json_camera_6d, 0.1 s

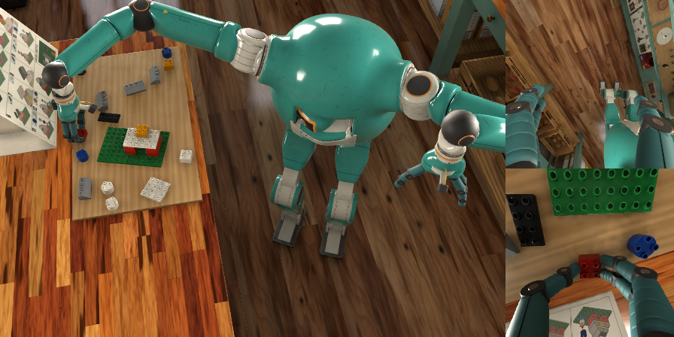R -519 -109 1683, 1 59 80, -11 80 -59, 25, tips 0 -21 144, 12 21 146, -12 21 146. L 418 51 1317, 1 57 82, -96 -23 17, 126, tips 0 75 145, 12 -74 147, -12 -74 147. Base. Camera 2158, -1 -56 -83
{"right": {"position": [-0.519, -0.109, 1.683], "rotation": [0.994, 0.076, -0.074, -0.106, 0.801, -0.589], "gripper": 0.025, "thumb": [0.000, -0.021, 0.144], "index": [0.012, 0.021, 0.146], "middle": [-0.012, 0.021, 0.146]}, "left": {"position": [0.418, 0.051, 1.317], "rotation": [-0.288, 0.792, -0.538, -0.958, -0.231, 0.173], "gripper": 0.126, "thumb": [0.000, 0.075, 0.145], "index": [0.012, -0.074, 0.147], "middle": [-0.012, -0.074, 0.147]}, "base": [0.000, 0.000, 0.000]}

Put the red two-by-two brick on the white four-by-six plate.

{"right": {"position": [-0.519, -0.111, 1.680], "rotation": [0.994, 0.076, -0.074, -0.106, 0.801, -0.589], "gripper": 0.010, "thumb": [0.000, 0.004, 0.133], "index": [0.012, 0.000, 0.138], "middle": [-0.012, -0.001, 0.138]}, "left": {"position": [0.418, 0.051, 1.317], "rotation": [-0.288, 0.792, -0.538, -0.958, -0.231, 0.173], "gripper": 0.126, "thumb": [0.000, 0.075, 0.145], "index": [0.012, -0.074, 0.147], "middle": [-0.012, -0.074, 0.147]}, "base": [0.000, 0.000, 0.000]}
